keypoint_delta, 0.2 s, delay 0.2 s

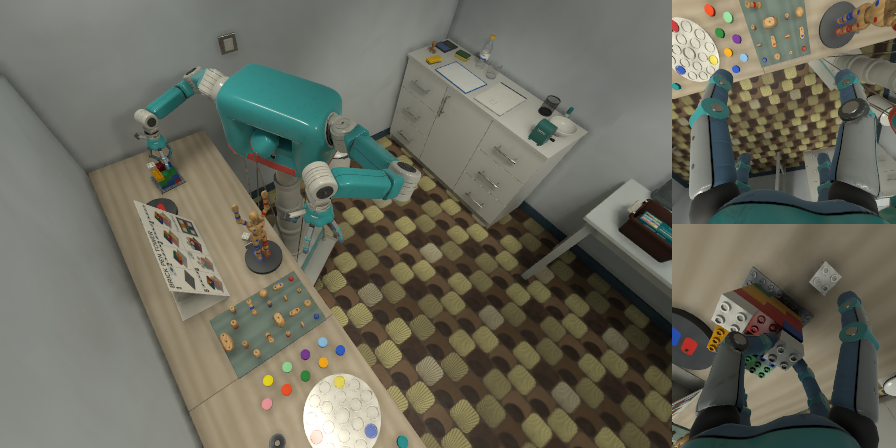R -742 1214 1118, 0 99 -10, 84 5 54, 26, tips 0 -19 122, 75 0 122, 0 20 122, -85 0 118. L 2 803 495, 0 100 0, -91 0 41, 126, tips 0 73 123, 73 0 123, 0 -73 123, -73 0 123. Base. Camera 1321, 6 84 54, 100 -7 0

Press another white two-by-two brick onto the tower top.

R501505500512501508487499492t500522487i500500500m500466476r500500500 L501500500 B500500500
